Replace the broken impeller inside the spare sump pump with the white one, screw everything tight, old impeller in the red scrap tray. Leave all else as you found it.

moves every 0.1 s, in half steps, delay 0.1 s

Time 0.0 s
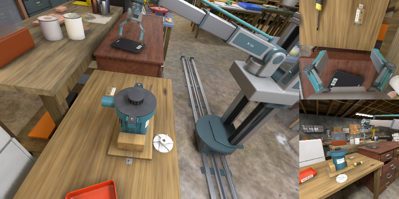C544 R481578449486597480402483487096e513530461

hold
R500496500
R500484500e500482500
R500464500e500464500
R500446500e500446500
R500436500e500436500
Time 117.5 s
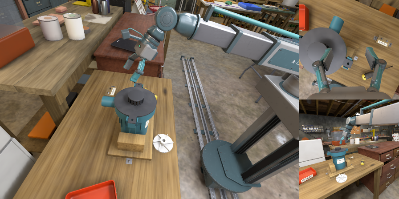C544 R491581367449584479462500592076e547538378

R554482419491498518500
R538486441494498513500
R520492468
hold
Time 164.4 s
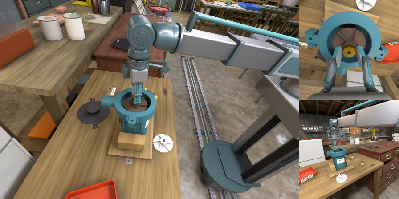C544 R496593351500600500512500401036e520539355

R500500500500596500500
hold
hold
hold
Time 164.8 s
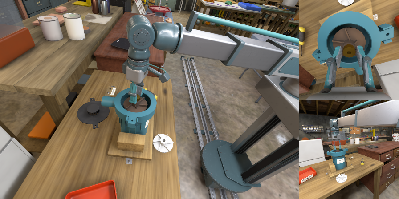C544 R496593351500600500460500408036e520539355

hold
R500500500500500500464
hold
hold
hold
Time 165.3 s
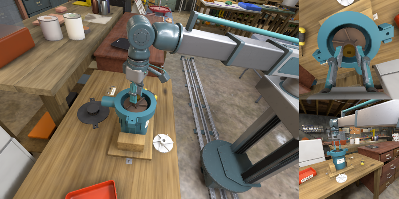C544 R496593351500600500460500408029e520539355

hold
hold
R500500500500490500500
R500500500500448500500
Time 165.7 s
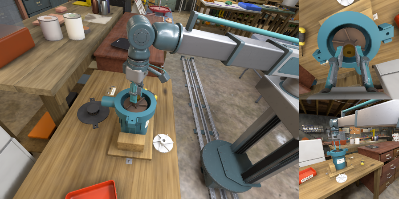C544 R496593351500600500460500408028e520539355

R500500500500400500500
R500500500500366500500
R500498500500354500500
R500498500500352500500
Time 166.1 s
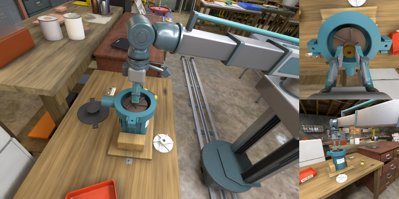C544 R496593351500600500504500400028e520539355

R500498500500352500500
R500498500500352500500
R500498500500352500500
R500498500500350500500
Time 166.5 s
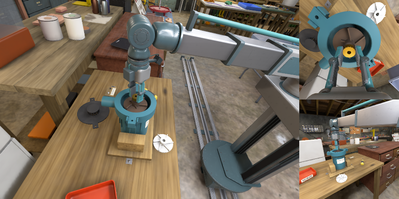C544 R496592351500600500585500447028e520539355

R500498500500350500500
R500498500500350500500
R500500500500352500500
R500498500500352500500
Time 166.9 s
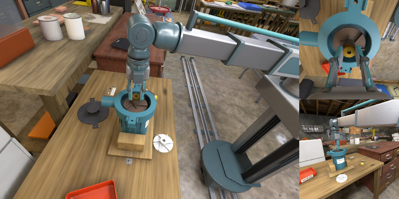C544 R496592351500600500595500532028e520539355

R500498500500352500500
R500498500500350500500
R500498500500362500500
R500500500500404500500
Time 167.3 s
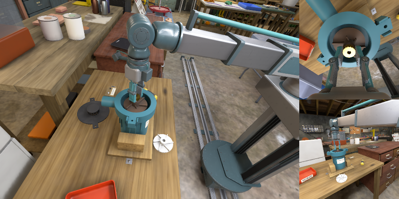C544 R496592351500600500547500588028e520538355

R500500500500450500500
hold
hold
hold
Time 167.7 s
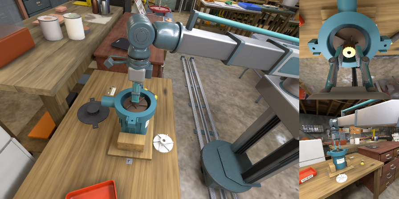C544 R496592351500600500506500600028e520538355

R500496500
R500482500
R502466497
R513458475500498500500
